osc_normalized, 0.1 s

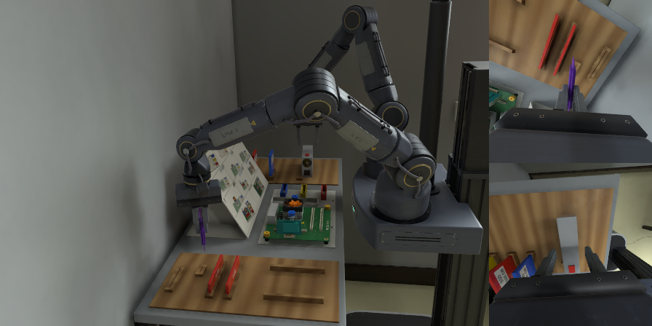R 334 -405 117, 0 0 -100, -100 -2 0, 56. L 573 323 122, 1 0 -100, 94 34 0, 9. Base. Camera 257 1326 679, 18 -92 -35, -98 -17 -5

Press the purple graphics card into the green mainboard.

[-0.001, -0.002, -0.001, 0.000, 0.000, 0.000, -0.01, -0.104, -0.094, 0.026, 0.002, -0.003, 0.148, 1.00, 0.000, 0.000, 0.000]
